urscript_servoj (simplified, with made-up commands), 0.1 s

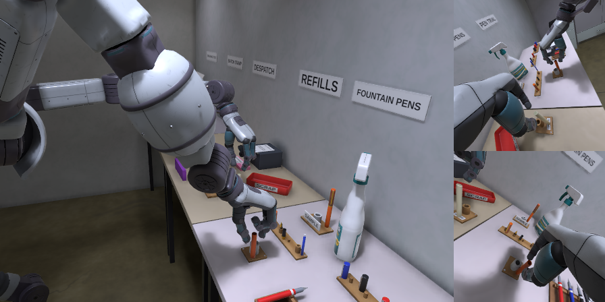R joints 22 139 -41 122 3 -13 142, 533 -635 84, 6 -2 -100, 91 -40 6, 11, tips 21 36 154, 23 80 155, 8 54 93. L joints 124 -7 -87 66 101 -57 -16, 706 -409 157, 0 0 -100, -7 100 0, 13, tips 21 -34 153, 23 -82 155, 8 -54 93. Torso joints 382. Camera 26 -1035 559, 66 66 -36, 72 -69 3
right: servoj([0.3926, 2.4341, -0.7173, 2.1349, 0.0463, -0.2247, 2.4829])
right: rq_move(231)
right: set_thumb([0.021, 0.036, 0.154])
right: set_index([0.023, 0.080, 0.155])
right: set_middle([0.008, 0.054, 0.093])
left: servoj([2.1701, -0.1204, -1.5220, 1.1450, 1.7681, -1.0034, -0.2793])
left: rq_move(226)
left: set_thumb([0.021, -0.034, 0.153])
left: set_index([0.023, -0.082, 0.155])
left: set_middle([0.008, -0.054, 0.093])
set_torso([0.382])

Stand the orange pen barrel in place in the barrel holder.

right: servoj([0.3924, 2.4305, -0.7170, 2.1362, 0.0455, -0.2288, 2.4808])
right: set_thumb([0.022, 0.036, 0.154])
right: set_index([0.024, 0.081, 0.155])
right: set_middle([0.008, 0.055, 0.093])
left: servoj([2.1702, -0.1195, -1.5217, 1.1461, 1.7682, -1.0032, -0.2791])
left: set_index([0.022, -0.082, 0.154])
